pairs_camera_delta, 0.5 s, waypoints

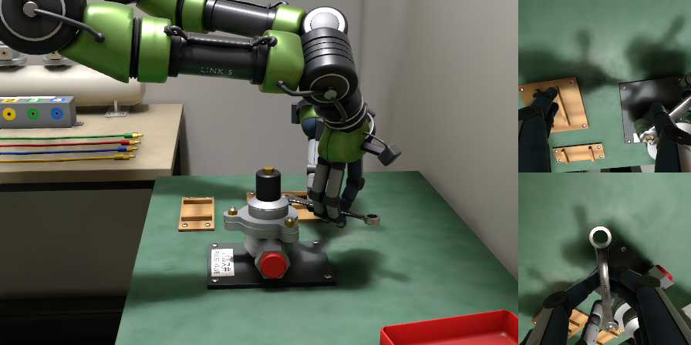R 111 60 987, -7 93 36, -63 24 -74, 0, tips 0 -9 144, 12 5 145, -12 6 145. L 93 20 1098, 1 95 33, -18 32 -93, 126, tips 0 75 145, 12 -73 147, -12 -74 147. Base. Camera 457, 0 -95 -32

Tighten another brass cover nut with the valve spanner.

R: position x=-1 y=+0 z=-1 rotation rx=+0.1 ry=+0.0 rz=-0.1 grip=+30 thumb thumb_x=+0 thumb_y=-16 thumb_z=+1 index index_x=+0 index_y=+17 index_z=+2 middle middle_x=+0 middle_y=+16 middle_z=+1 | L: position x=-4 y=+0 z=-5 rotation rx=-0.5 ry=+1.0 rz=+0.6 thumb thumb_x=+0 thumb_y=+16 thumb_z=-9 index index_x=+0 index_y=+0 index_z=+0 middle middle_x=+0 middle_y=+0 middle_z=+0 | base forward=+0 left=+0 turn_left=+0.0
